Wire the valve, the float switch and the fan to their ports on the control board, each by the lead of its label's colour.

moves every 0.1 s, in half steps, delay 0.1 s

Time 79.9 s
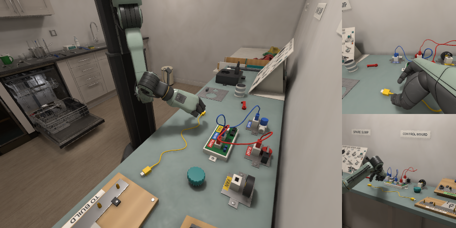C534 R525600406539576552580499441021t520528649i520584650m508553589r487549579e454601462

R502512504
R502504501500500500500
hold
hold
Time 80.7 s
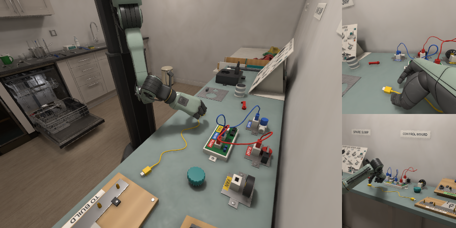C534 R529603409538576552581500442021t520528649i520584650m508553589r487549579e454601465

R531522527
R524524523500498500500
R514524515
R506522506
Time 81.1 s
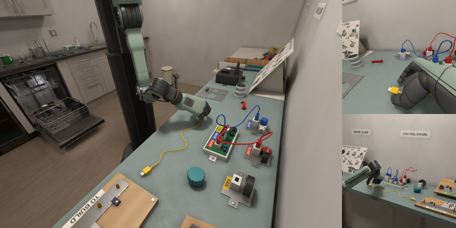C534 R534607413537577553582500443021t520528649i520584650m508553589r487549579e455602469

R501516503
R501510503
R502506501
hold
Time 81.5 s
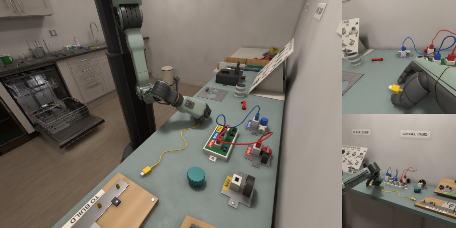C534 R534610414537576553582500443021t520528649i520584650m508553589r487549579e454602470

Rt499500500
hold
Rt499501500i500499500
Rt499505500i501496500
Rt499508500i501492500
Rt499511500i501490500
Rt499505500i500495500
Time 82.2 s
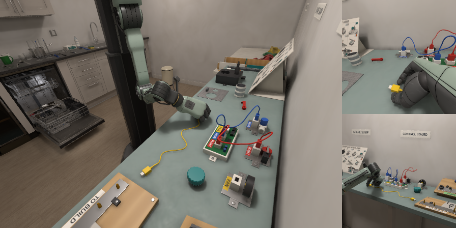C534 R534610414537576553582500443009t521536649i521576650m508553589r487549579e454602470

Rt499509498i501492498m500500499r500500499
Rt500518494i503483494m500500496r500500496
Rt501521493i504480493
R500500500t500512497i502488497m500500496r500500496
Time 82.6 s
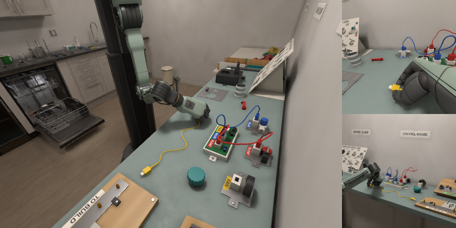C534 R534610414537577553582500443004t521540648i522573649m508553586r487549576e454602470

Rt500508498i501491498m500500496r500500497
Rm500500496r500500497
Rm500500496r500501497
Ri501490497m500500496r500501497
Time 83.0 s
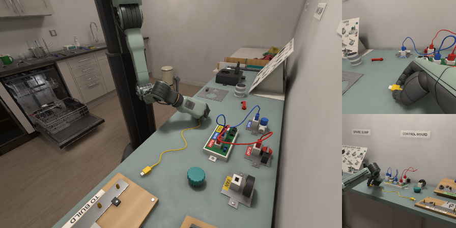C534 R534610414537577553582500443005t521540648i522574650m508553581r487549572e454602470

hold
R500492500498500499500t501508498m500500497r500501497
R500484500496498500500
R500470500493494500500m500501497r500501498
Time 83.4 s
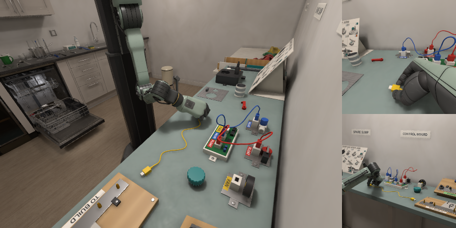C534 R534608414536578552583499444005t520539648i521574650m508553577r487551568e454602470

R503460499489492498500
R502458497486490496500
R504460493481486496500
R508468486475482495500
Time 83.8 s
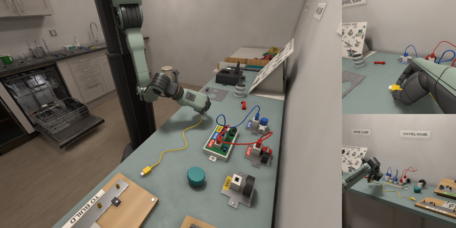C534 R535599412534583544587490452005t520539648i521573650m508554575r487551568e456601466

R510478483472480496500
R509486480471478495500
R509490480469478494500r500501499
R510490478469478494500t501510497i501489496
